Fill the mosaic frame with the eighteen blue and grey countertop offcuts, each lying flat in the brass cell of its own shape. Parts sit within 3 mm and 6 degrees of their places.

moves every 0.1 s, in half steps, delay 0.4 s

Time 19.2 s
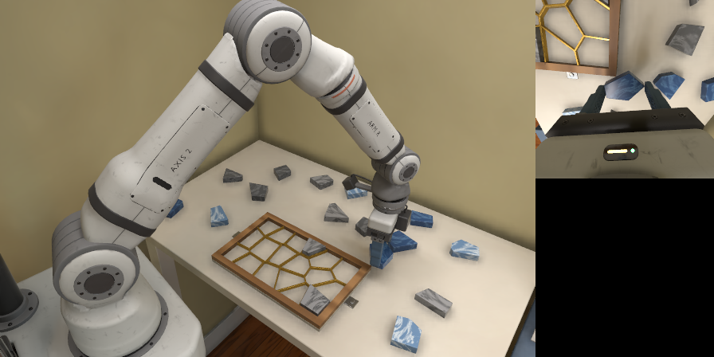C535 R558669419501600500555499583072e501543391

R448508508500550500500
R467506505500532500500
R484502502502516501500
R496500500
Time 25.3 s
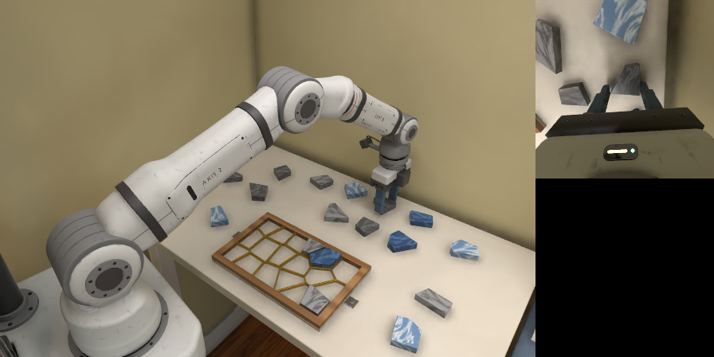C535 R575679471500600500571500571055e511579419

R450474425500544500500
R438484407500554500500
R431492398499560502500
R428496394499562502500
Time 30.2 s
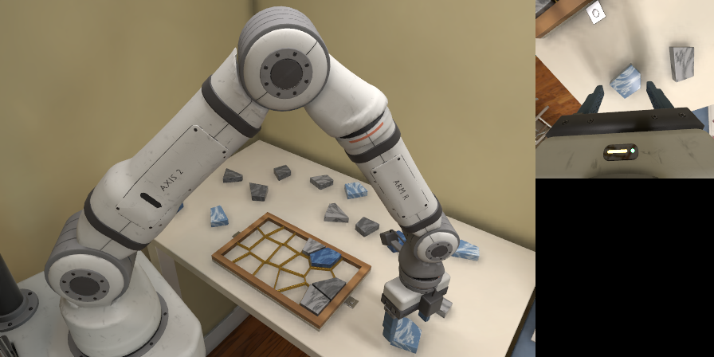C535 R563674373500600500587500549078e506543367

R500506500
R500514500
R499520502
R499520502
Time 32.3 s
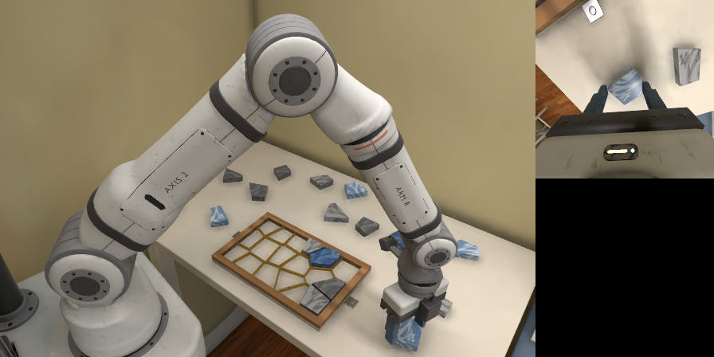C535 R563677374500600500587500549063e508544368

R480492539500422500500
R478498541500418500500
R479498539502418501500
R479498539502418501500
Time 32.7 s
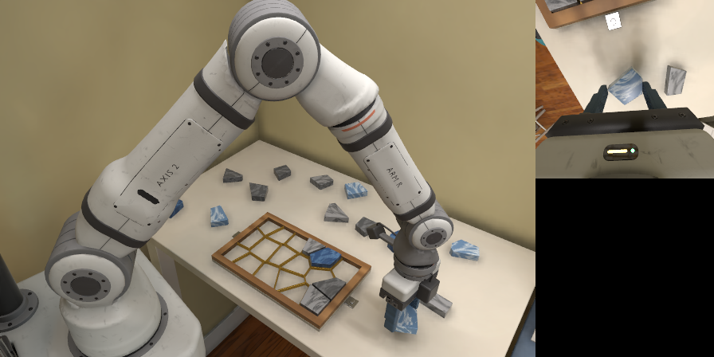C535 R561670378500600500569500572063e503540370

R478500541500418500500
R480500541500418500500
R480498541500418500500
R479498539500418500500
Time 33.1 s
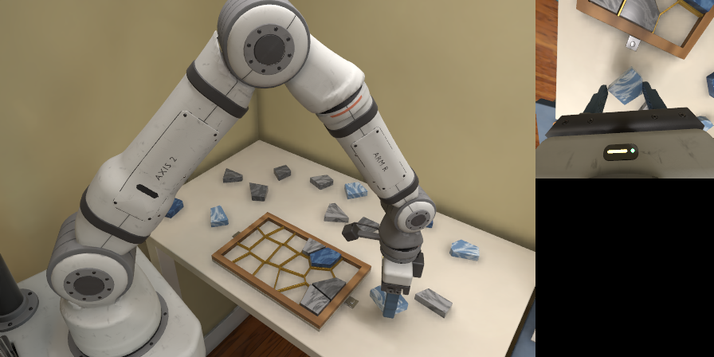C535 R557669386500600500515500599063e500538374

R479498539500418500500
R480498541500418500500
R480500541500418500500
R479500539500418500500
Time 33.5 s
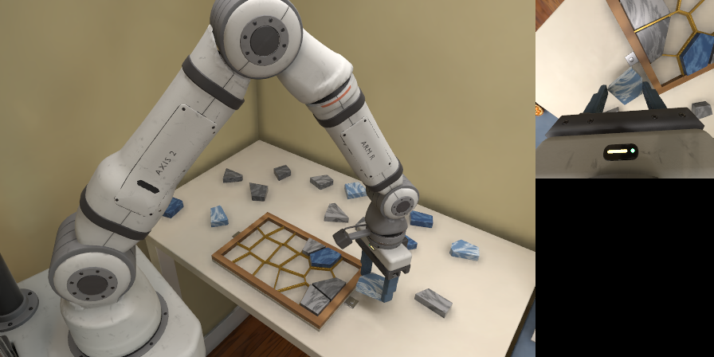C535 R552669395500600500455500589063e498537379

R479502539502420501500
R479504537502426501500
R482508531500434500500
R488508523500452500500
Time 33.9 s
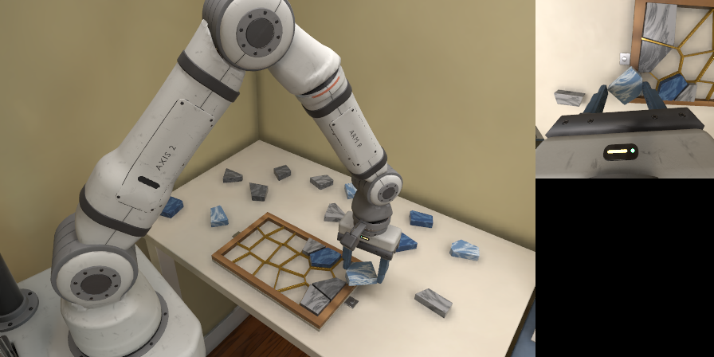C535 R547669404500600500411500546063e496536384

R492506514500470500500
R497502507500484500500
R499500502
hold
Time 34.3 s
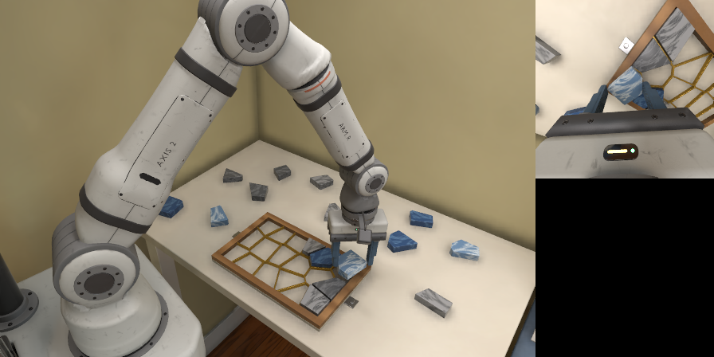C535 R543671413500600500401500487063e494537389

hold
R499504497
R499510497
R501516498
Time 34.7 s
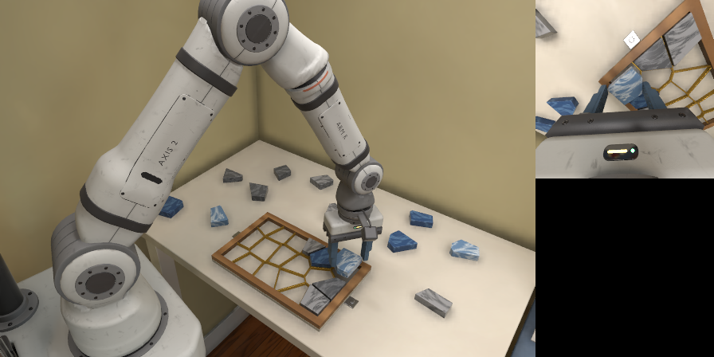C535 R542671414500600500403500477063e494537390

R500516500
R500516500
R500514500
R500510500
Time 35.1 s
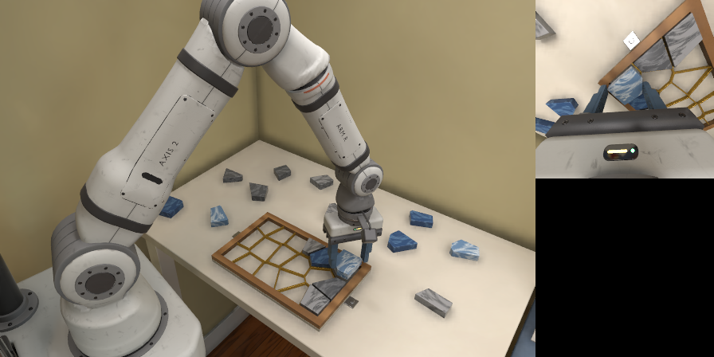C535 R542673414500600500403500477063e495538390

R500506500500500500510
R498502499500500500505
hold
hold
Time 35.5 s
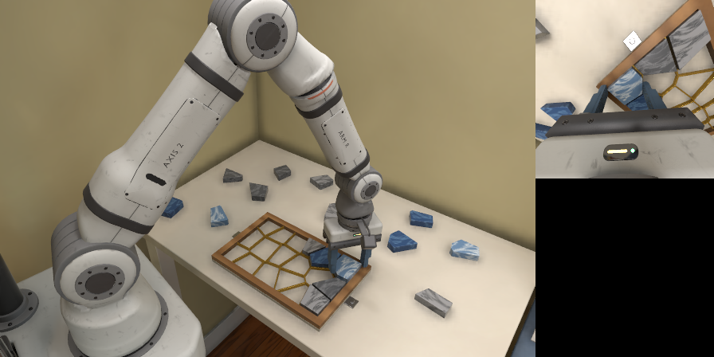C535 R542677414500600500403500477063e498540391

R500496500
R500488500
R501480503
R502478514500498500500
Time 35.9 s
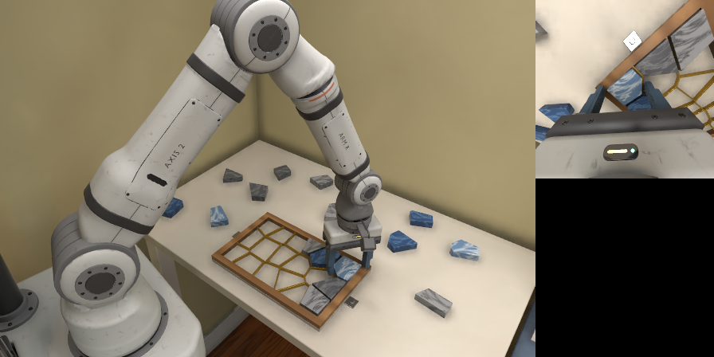C535 R542677414500600500403500477068e498541391

R507480529500498500505
R512484553498496499500
R518488578498494499500
R522494595498494499500
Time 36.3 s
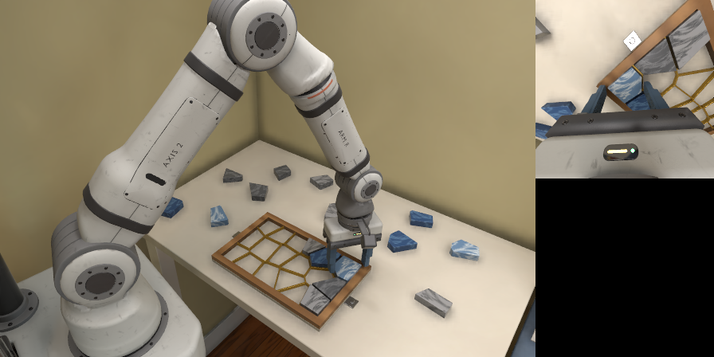C535 R542675414500600500403500477068e496539391

R525498603496494498500
R525500607496494498500
R524500609498494499500
R525500607498494499500
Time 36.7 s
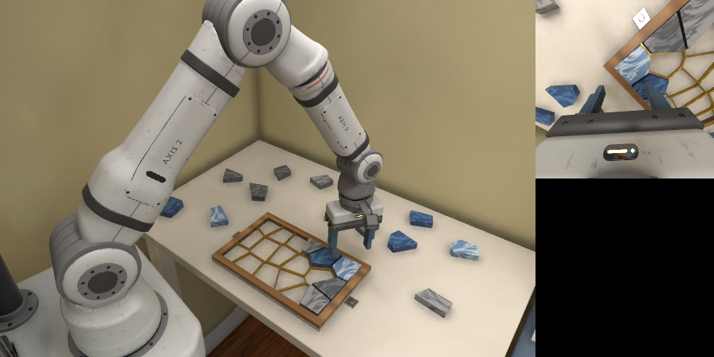C535 R544671425500600499403500474073e495540396

R523500606498492499500
R523502606498492499500
R523504606498494499500
R523508597499494497500
